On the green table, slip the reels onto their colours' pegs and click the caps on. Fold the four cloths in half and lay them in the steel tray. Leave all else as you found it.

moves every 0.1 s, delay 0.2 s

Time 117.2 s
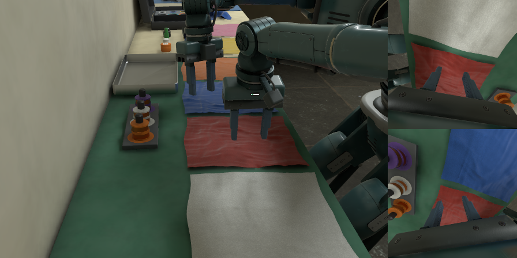C526 R511593488504599488587502549046e523545568 L530595434499598517400500495050e571532362

R522504494498517498500
R520504495498515499500
R519503496499514499503
R516503496499512499500
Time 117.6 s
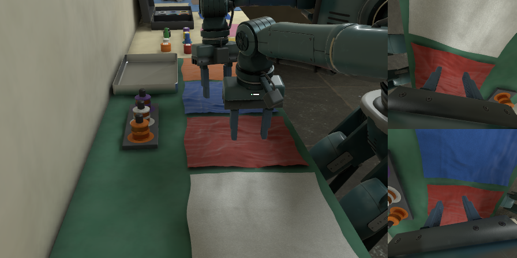C526 R519595486503599485595502530046e523546569 L530595434499598517400500495050e571532362

R515503497499511498500
R512503497499510499500
R510502497500508499500
R508501498500506499500
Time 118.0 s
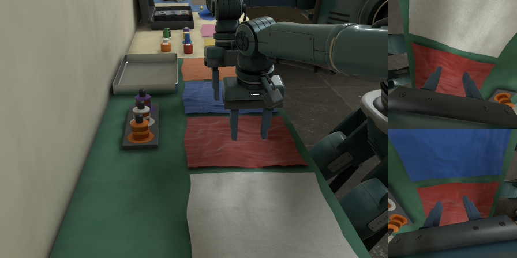C526 R525596485502599483599500514049e523547569 L530595434499598517400500495050e571532362

R507501499500505499500
R505501499499504500500
hold
R501500500500501500500
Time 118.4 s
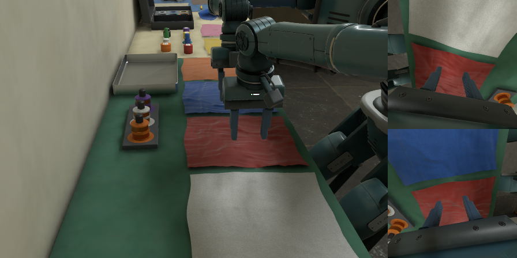C526 R528596484502598483600499506049e523548569 L530595434499598517400500495050e571532362

hold
hold
hold
R500502500 L500502500
R500504500 L500504500
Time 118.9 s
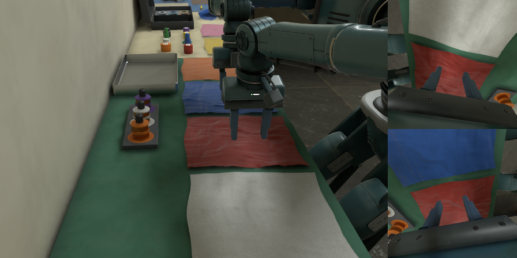C526 R528596484501598482600499505049e523548569 L530595434499598517400500495050e571532362

R500507500 L500507500
R500509500 L499509500e497499502
R500513500 L499513501
R500516500 L499515501
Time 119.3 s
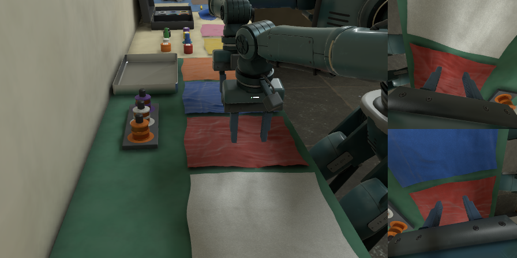C526 R528599484501598483600499505049e523549569 L530598434499598517400500495050e570532362

R500517500 L500517501
R500515500 L499515501
R500513500 L499513501
R500511500 L499511501
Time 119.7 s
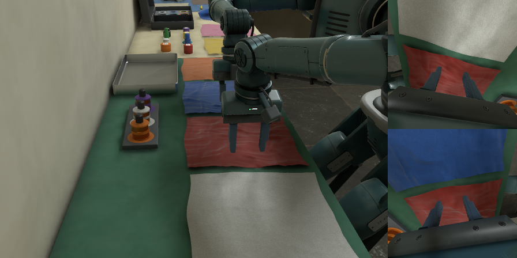C526 R528605484502598482600499505049e524553569 L529604434499598517400500495050e569534362

R500509500 L500510500
R500507500 L500508500
R499505500 L499505500
R499503500 L500503500
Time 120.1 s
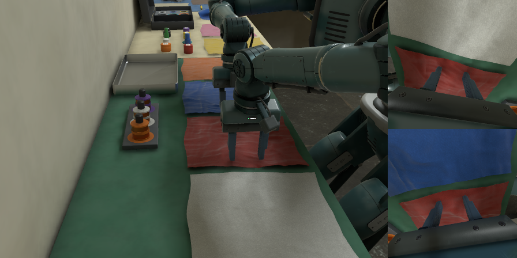C526 R528609484502598482600499505049e524555569 L529608435499598517400500495050e568535363

R500502500
hold
hold
hold
R500501500 L500501500
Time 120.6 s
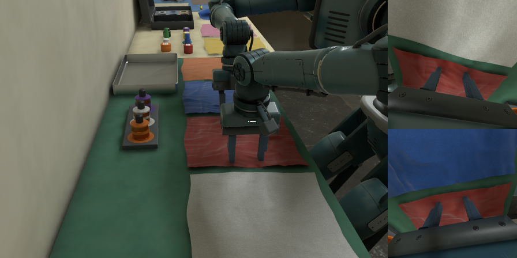C526 R528610484501598482600500505049e525555569 L529609435499598517400500495050e567536363

R500502500
L500502500
R501503500
hold
hold
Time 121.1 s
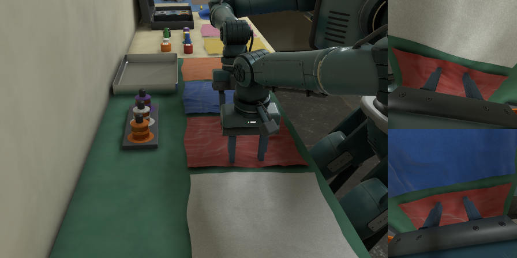C526 R528610484501598482600500505049e525555569 L529609435499598517400500495050e567536363

R501502500500500499495 L500501500500500500493
R501502500500500500490 L500501500500500499490
R500502500500500500490 L500501500
R500502500500500499490
hold
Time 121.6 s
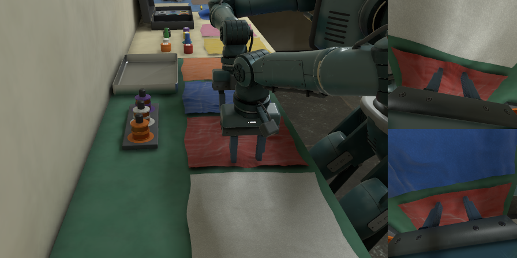C526 R528610484501598482600500505049e525555569 L529609435499598517400500495040e567536363

R501502500500500500500
hold
hold
R500502500500500499497 L500501500500500500494
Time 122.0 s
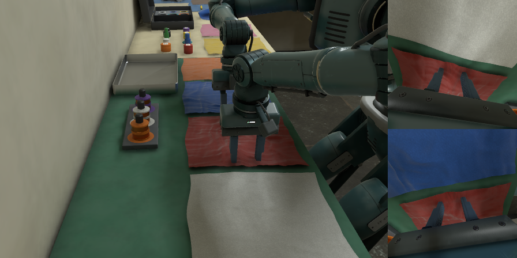C526 R528610484501598482600500505039e525555569 L529609435499598517400500495040e567536363

hold
hold
L501501500
R500502500500500500495 L501501500500500500496
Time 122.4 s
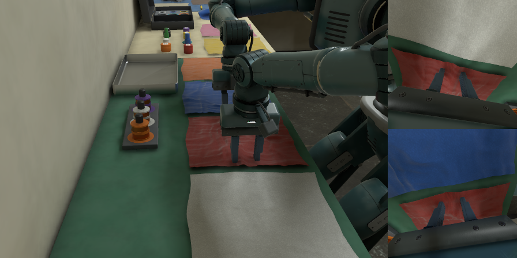C526 R528610484502598482600499505036e525555569 L529609435499598517400500495035e567536363

hold
hold
R500501500500500500494 L500501500500500499495
hold
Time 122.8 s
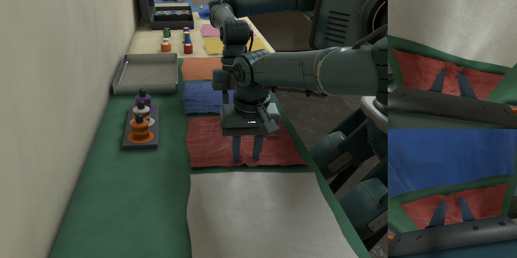C526 R528610484501598482600500505031e525555569 L529610435498598517400499495031e567536363

hold
hold
R500502500500500500496 L500501500500500500495
hold
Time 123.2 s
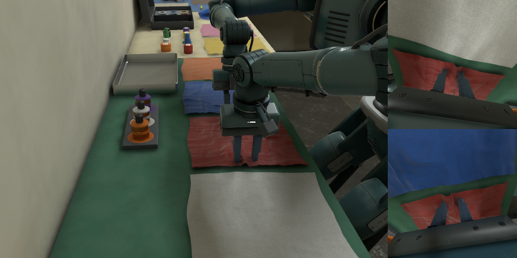C526 R528610484501598482600500505022e525555569 L529609435499598517400500495022e567536363

hold
hold
R500501500500500500494 L501501500500500500495
hold
hold
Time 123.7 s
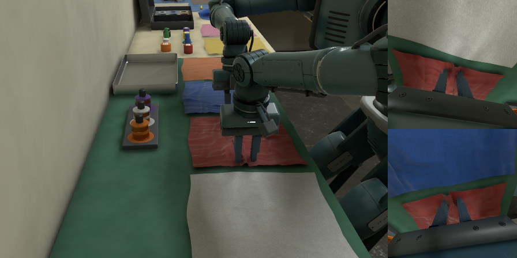C526 R528610484501598482600500505018e525555569 L529609435499598517400500495018e567536363

L500501500
R500502501500500500496 L500501500500500499496
hold
hold
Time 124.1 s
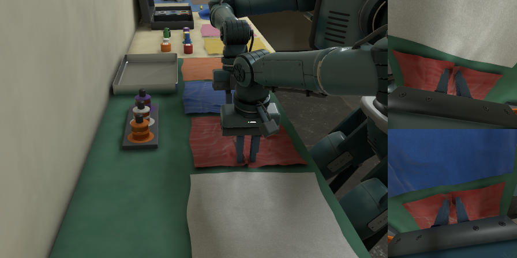C526 R528610484501598482600500505013e525555569 L529609435499598517400500495013e567536363

hold
R500502500501500500496 L500501500500500500496
hold
hold
hold
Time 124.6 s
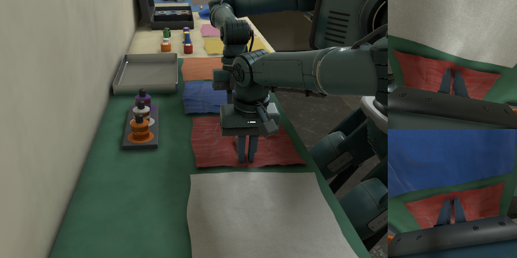C526 R528610484501598483600500505009e524555569 L529610435499599517400500495009e567536363

R500502500500500499497 L500501500500500500497
hold
R501502501500500500504 L500501500500500500505
R501502501500500500500
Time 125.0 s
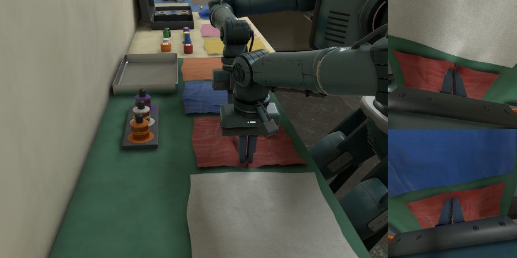C526 R528610484501598483600499505003e524555569 L529610435499599517400500495002e567536363

R501502500500500500495 L501501500500500499495
hold
L500501500
L500501500500500500500
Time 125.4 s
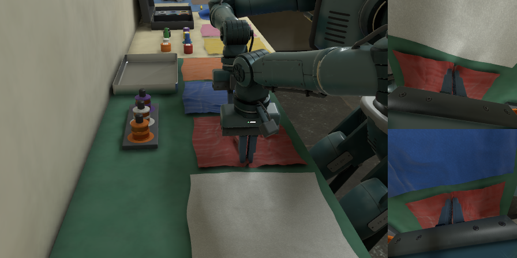C526 R528610484501598482600500505002e525555569 L529610435499599517400500495002e567536363

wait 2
L500500500
L500499500500500500510
L502499500500500501509
L504498500500500501520
L506499500500500501500
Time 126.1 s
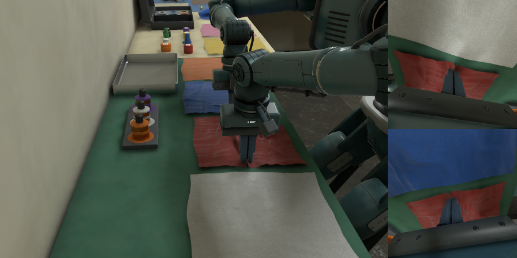C526 R528610484501598482600500505002e525555569 L529609435499599517400500495010e567536363

L505500500500500501500
L504501500500500501500
L501502500
L500502500
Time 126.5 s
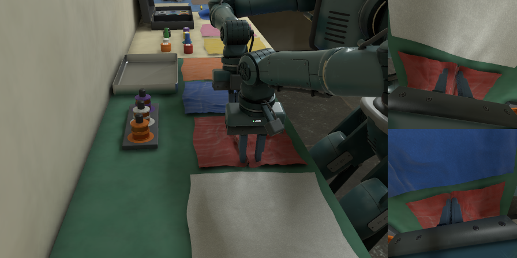C526 R528610484501598482600500505002e525555569 L531609435497598517400498495022e569536362

L500502500
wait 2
L498501500500500500494
L497501500500500500490
L496501500
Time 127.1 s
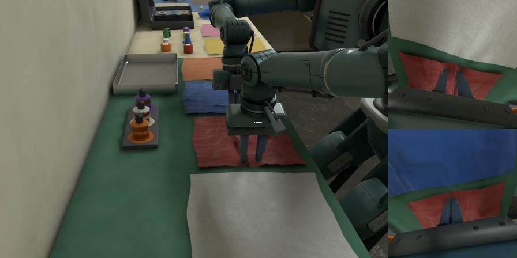C526 R528610484501598482600500505002e525555569 L532609435497598517400498495017e569536362

L496501500500500500497
L496501500
L496501500500500501497
L496501500
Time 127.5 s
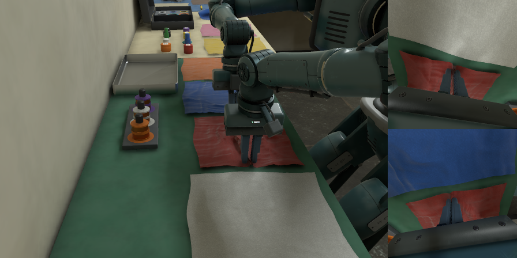C526 R528610484501598482600500505002e525555569 L530610435498599517400498495009e568536363

L497501500500500500504
hold
hold
hold
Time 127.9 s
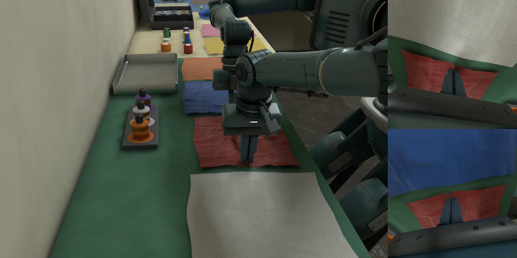C526 R528610484501598482600500505002e525555569 L529610435497599517400498495004e568536363

L499501499500500500495
hold
hold
L499501500
hold
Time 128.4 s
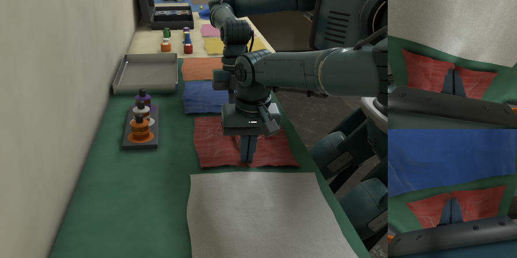C526 R528610484501598482600500505002e525555569 L529610435498599517400498495002e568536363

hold
R500500501 L499500500
R500498501 L499498500
R500494500 L500494500500500501500
R500491500 L501490500
R500487500500500501500 L500487500e502492500
R499484500 L500484500
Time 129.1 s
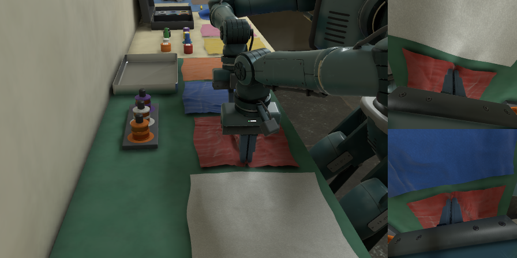C526 R528609484501598482600500505002e524554569 L529608435497599517400498495002e568536363

R500480500500500501500 L500480500
R500478499500500501500 L500478500500500501500
R500476499500500501500 L500476500
R499476500500500501500 L501475500
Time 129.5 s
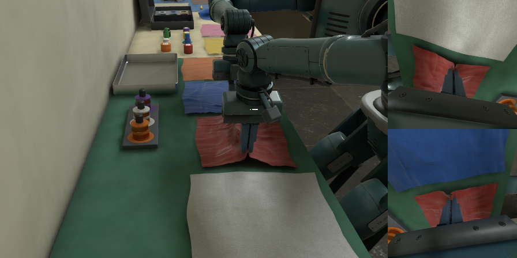C526 R528602484500598482600501505002e524550569 L529601435496598517400497495002e570532362

R499475500500500502500 L501475500500500501500
R499475500500500502500 L500475500
R499475500500500502500 L499476500500500501500
R498476500500500502500 L497476500500500502500
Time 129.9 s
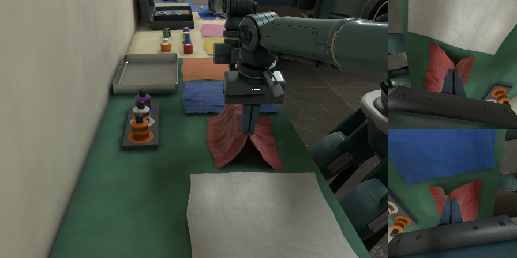C526 R528591484498598482600503505002e523545568 L529590435495598517400495495002e572530362

R496477500500500503500 L496477500500500503500
R495478499500500504500 L495478500500500503500e502489501
R494480500500500504500 L494480500500500504500
R494482500500500504500 L494481500500500504500
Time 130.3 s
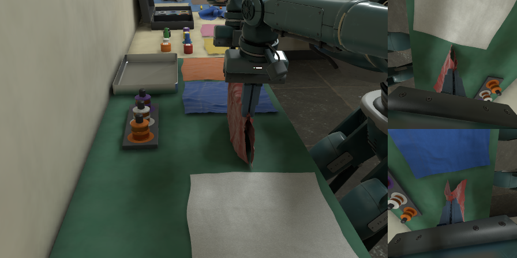C526 R527581484494598482600507505002e523539567 L528580435491598517400492495002e573527362

R495484500500500504500 L495484499500500504500
R495486499500500503500 L495486500500500503500
R496488500500500503500 L496488500500500503500
R496490500 L496489500
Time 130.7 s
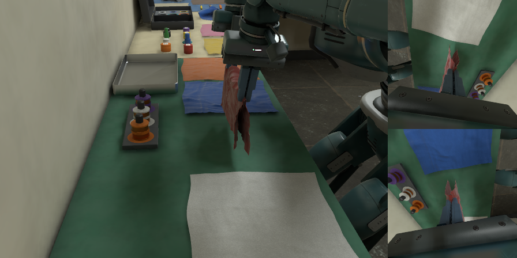C526 R524574484488598482599513505002e523534567 L526573434486598517401487495002e574524362

R497492500499500502500 L497491500499500502500
R498493499499500502500 L497494500
R499495500 L498496500500500501500
R499497500 L499497500
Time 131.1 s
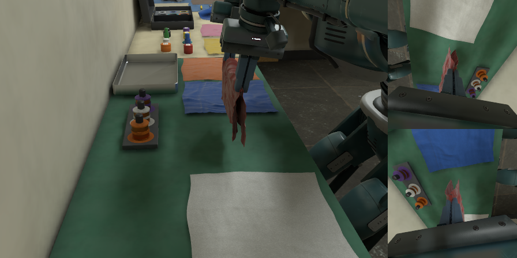C526 R523570484485597481599516505002e523532567 L525568434483597516401484495002e573523362

L499499500500500501500
L500500500
hold
hold
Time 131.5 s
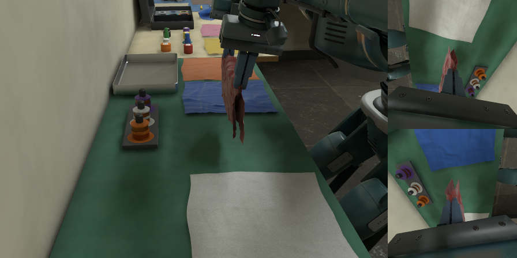C526 R523569484485597481598516505002e523532567 L524568434482597516402483495002e573523362

hold
hold
hold
hold
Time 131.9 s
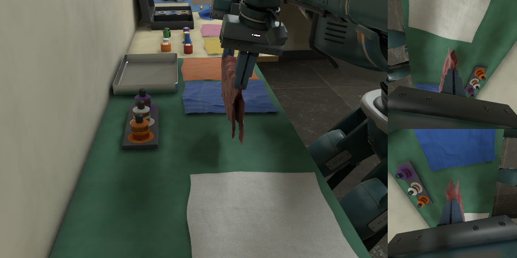C526 R523569484485597481599516505002e523532567 L524568434482597516402483495002e573523362

B500498500
B500493500
B500487500
B500482500
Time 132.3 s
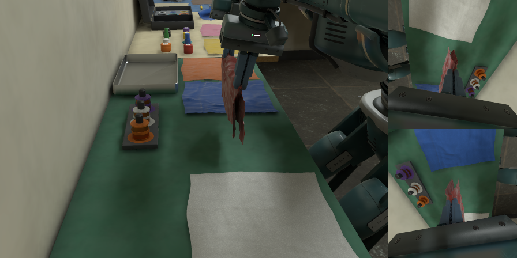C526 R523569484485597481599516505002e523532568 L524568435482597516402483495002e573523363

B500477500
B500473500
B500469500
B500466500
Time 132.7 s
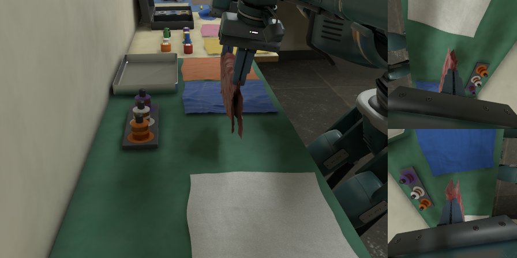C526 R522569492485597481599516505002e522532577 L524568443482597516402483495002e573523372

B500464500
B500463500
B500463500
B500462500
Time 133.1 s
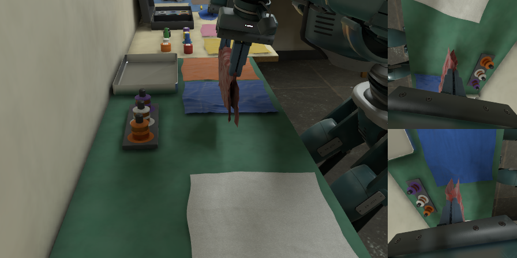C526 R521569507485597481599516505002e522532592 L523568457482597516402483495002e572523387

B500463500
B500464500
B500467500
B500469500
